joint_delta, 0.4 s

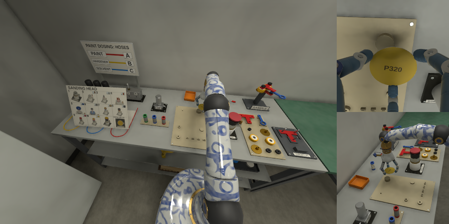R joints -7 57 -20 51 17 74 109, 678 -11 950, 0 0 -100, -47 -88 0, 71, tips 0 -43 146, 38 22 146, -39 23 146. Torso joints 538. Base. Head 9 47. Camera 19 163 1562, 67 10 -73, 15 -99 0

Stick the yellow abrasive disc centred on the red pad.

R530375483626481505431485t500502500i498499500m503499500 B500500500 E499499
